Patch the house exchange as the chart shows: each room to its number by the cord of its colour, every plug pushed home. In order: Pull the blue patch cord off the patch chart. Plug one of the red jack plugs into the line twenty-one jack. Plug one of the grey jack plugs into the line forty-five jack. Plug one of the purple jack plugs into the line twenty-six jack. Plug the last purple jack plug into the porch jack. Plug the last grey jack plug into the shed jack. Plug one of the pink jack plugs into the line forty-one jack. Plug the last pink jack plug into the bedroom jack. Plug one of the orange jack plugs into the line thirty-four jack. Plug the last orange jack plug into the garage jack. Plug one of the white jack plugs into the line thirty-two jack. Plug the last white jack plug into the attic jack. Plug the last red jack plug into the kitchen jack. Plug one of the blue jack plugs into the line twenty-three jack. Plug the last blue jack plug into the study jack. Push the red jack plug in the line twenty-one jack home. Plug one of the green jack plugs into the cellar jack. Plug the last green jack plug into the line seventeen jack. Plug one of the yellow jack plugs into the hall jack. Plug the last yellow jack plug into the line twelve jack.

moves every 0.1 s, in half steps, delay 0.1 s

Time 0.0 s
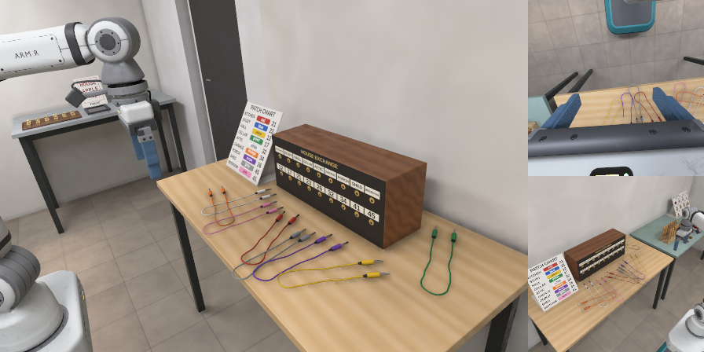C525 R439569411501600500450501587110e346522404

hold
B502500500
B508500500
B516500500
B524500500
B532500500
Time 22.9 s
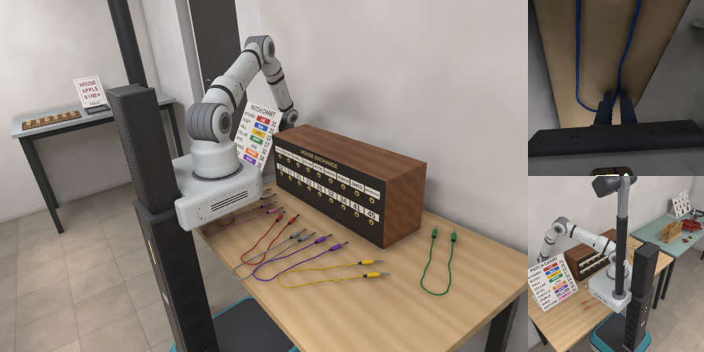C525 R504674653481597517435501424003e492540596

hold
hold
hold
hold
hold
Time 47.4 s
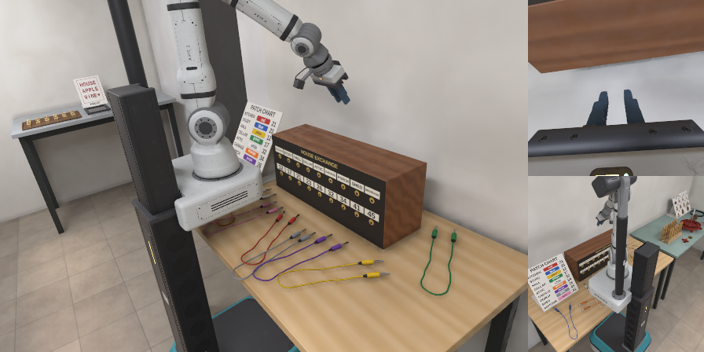C525 R559577522550583525456500590024e450478513

R530502454499514496500
R515500478500508498500
R506500492
hold
R500500500
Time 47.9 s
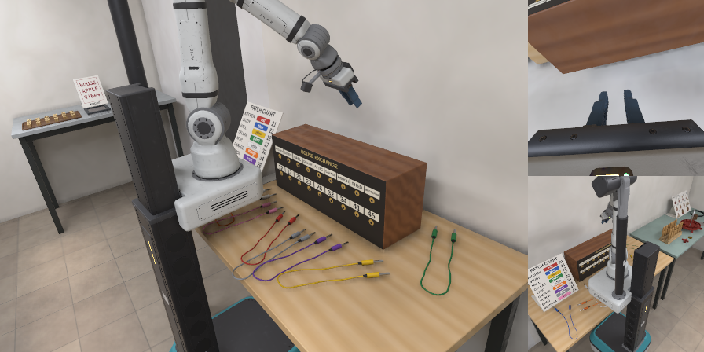C525 R563577516553582522462500592024e454478513

B500500501
B498500507
B494500520
B490500538
R498500500 B486500556
R499500502 B482499573
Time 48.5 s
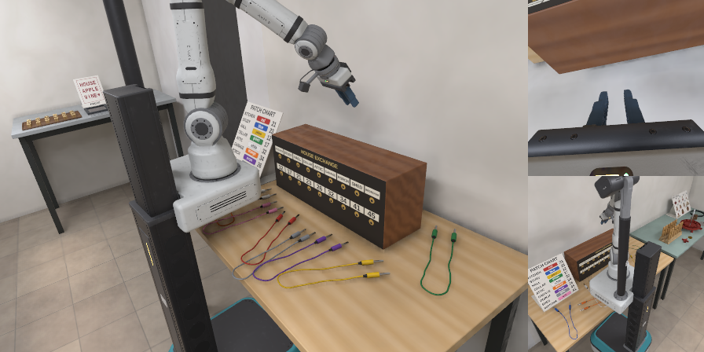C525 R560577519552582524458500591024e452478511

R499500502 B479499589
R498498500 B478499601
R500500502500498500500 B478499608
B477498614
R500500500 B476496610
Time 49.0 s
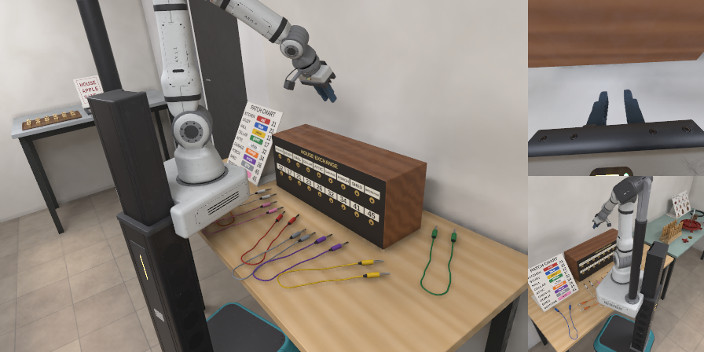C525 R545578540545582535438500579024e442478507

B480499602
R499500504 B483500595
B484496578
B488496560
R504498491 B495499541
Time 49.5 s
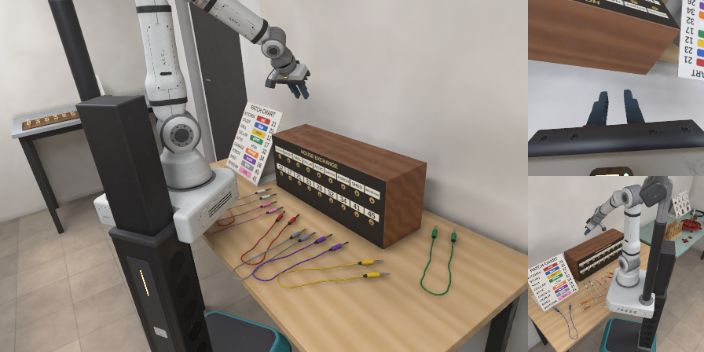C525 R525577557535582546420500560024e432478500

R497502513 B496497522
R504502499500502500500 B492495508
B484495501
B475496493
B467497484
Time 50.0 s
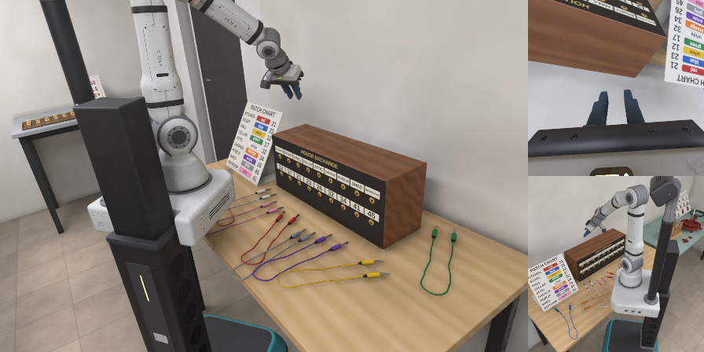C525 R519578557533582547418500557024e429478495

B460498476
B454499470
R499498496 B449500463
B447501460
B446502458
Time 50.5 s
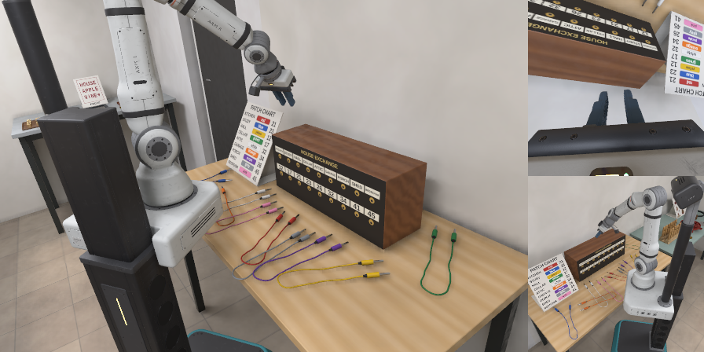C525 R512577532534582546419500559024e421478472

B447503458
B449504460
B454504463
B461505468
B469505474
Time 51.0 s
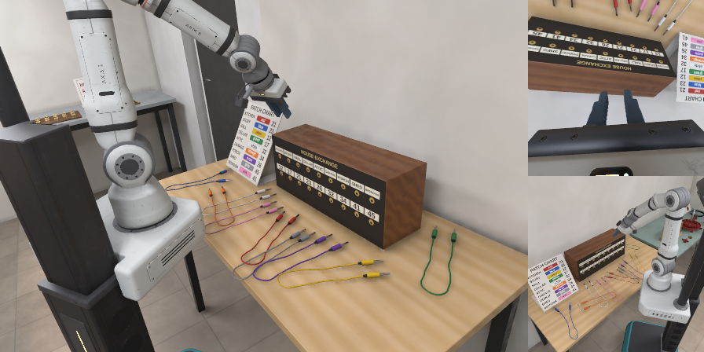C525 R508577503537582544424500565024e413478453

B478506483
R499500504 B487506491
R499500504
hold
hold
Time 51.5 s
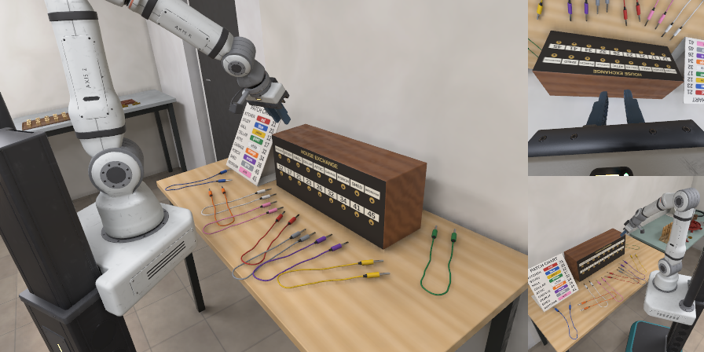C525 R507577492539582542427500568024e410478443

hold
hold
hold
hold
hold
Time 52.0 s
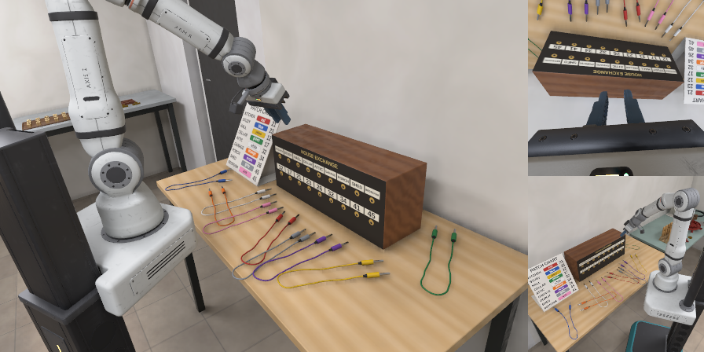C525 R507577492539582542427500568024e410478443

B500500500
R500504500
R500510498e500510500
R500518500e498520500
R500526502e498530499
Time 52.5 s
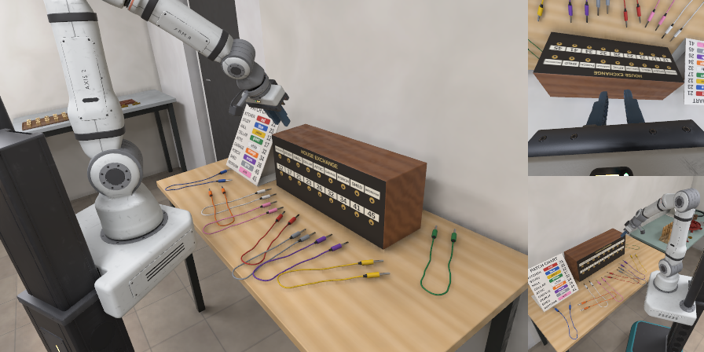C525 R507580491539582542427500568024e410480442

R500532500e498536500
R500542500e500542500
R500548500e502544501
R500554500e507544503
R500552500e507544503
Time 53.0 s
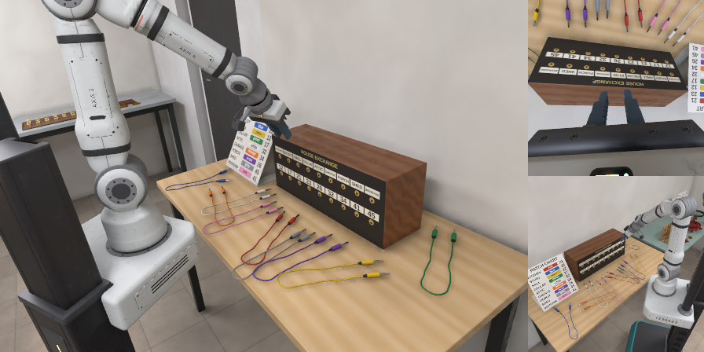C525 R507591492539582542427500568024e410491443

R500546500e502544500
R500544500e500544500
R500544500e500544500
R500546500e500544500
R500542500e498544499
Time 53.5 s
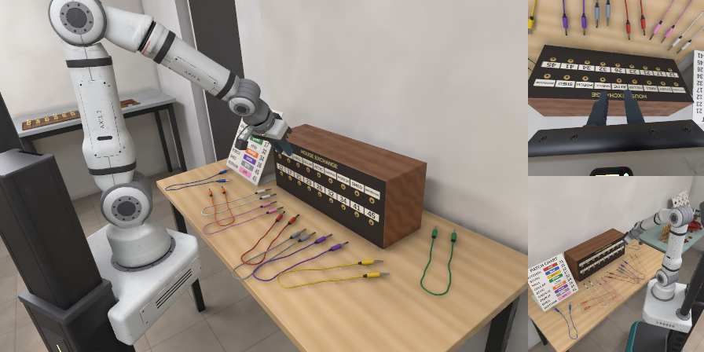C525 R507603492539582542427500568024e411502443

R498542500e498544500
R500540500e498544500
R500544500e500544500
R500544500e500544500
R500546500e500544500
